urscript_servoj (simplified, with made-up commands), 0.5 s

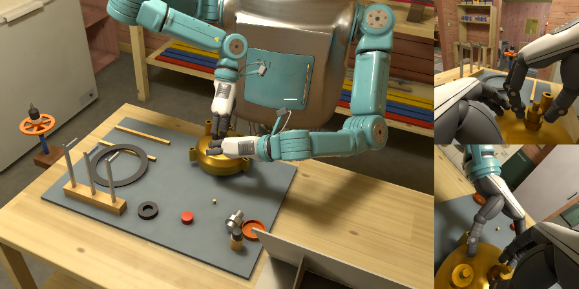R joints 120 28 -116 141 56 -83 120, 386 -100 109, 0 0 -100, 100 -4 0, 28, tips 15 25 124, 21 68 126, 3 68 126. L joints 50 8 -41 85 85 -76 2, 419 -82 87, -61 -43 -66, -50 86 -9, 66, tips 16 -6 124, 21 -87 125, 4 -87 125. Torso joints 287. Base. Camera 1243 112 792, -75 -20 -64, -27 96 1
right: servoj([2.0916, 0.4944, -2.0164, 2.4638, 0.9825, -1.4441, 2.0977])
right: rq_move(182)
right: set_thumb([0.015, 0.025, 0.124])
right: set_index([0.021, 0.068, 0.126])
right: set_middle([0.003, 0.068, 0.126])
left: servoj([0.8744, 0.1453, -0.7143, 1.4779, 1.4923, -1.3254, 0.0300])
left: rq_move(80)
left: set_thumb([0.016, -0.006, 0.124])
left: set_index([0.021, -0.087, 0.125])
left: set_middle([0.004, -0.087, 0.125])
set_torso([0.287])
set_base([0.000, 0.000, 0.0000])

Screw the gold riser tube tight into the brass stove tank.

right: servoj([2.2490, 0.7770, -2.2552, 2.3920, 1.0576, -0.6294, 0.9472])
right: rq_move(185)
right: set_thumb([0.015, 0.026, 0.124])
right: set_middle([0.004, 0.067, 0.126])
left: servoj([0.8681, 0.1476, -0.7194, 1.4682, 1.4847, -1.3251, 0.0224])
left: set_thumb([0.010, -0.006, 0.124])
left: set_middle([0.002, -0.085, 0.126])
set_torso([0.288])
set_base([0.000, 0.000, 0.0001])
